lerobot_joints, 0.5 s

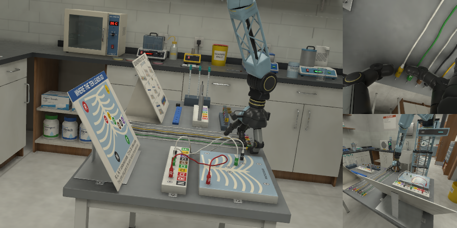R joints 17 85 -29 115 -47 -32 102, 362 -366 805, 3 -12 -99, 21 -97 12, 23, tips 0 -24 157, 30 125 157, 0 22 160, -30 124 157. Torso joints 829. Camera 909 1137 1298, -15 -96 -24, -99 13 9
{"j1.pos": 17.4, "j2.pos": 84.9, "j3.pos": -28.7, "j4.pos": 114.8, "j5.pos": -47.1, "j6.pos": -31.8, "j7.pos": 101.8, "grip.pos": 15, "thumb_x.pos": 0.0, "thumb_y.pos": -24.3, "thumb_z.pos": 157.0, "index_x.pos": 30.3, "index_y.pos": 124.5, "index_z.pos": 156.7, "middle_x.pos": 0.0, "middle_y.pos": 22.3, "middle_z.pos": 159.8, "ring_x.pos": -30.3, "ring_y.pos": 124.4, "ring_z.pos": 156.9, "t1.pos": 828.9}

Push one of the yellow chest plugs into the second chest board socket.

{"j1.pos": 17.8, "j2.pos": 85.1, "j3.pos": -28.8, "j4.pos": 114.3, "j5.pos": -47.2, "j6.pos": -31.8, "j7.pos": 101.6, "grip.pos": 7, "thumb_x.pos": 0.0, "thumb_y.pos": -18.9, "thumb_z.pos": 157.3, "index_x.pos": 30.3, "index_y.pos": 124.5, "index_z.pos": 156.7, "middle_x.pos": 0.0, "middle_y.pos": 14.3, "middle_z.pos": 159.9, "ring_x.pos": -30.3, "ring_y.pos": 124.5, "ring_z.pos": 156.6, "t1.pos": 828.7}
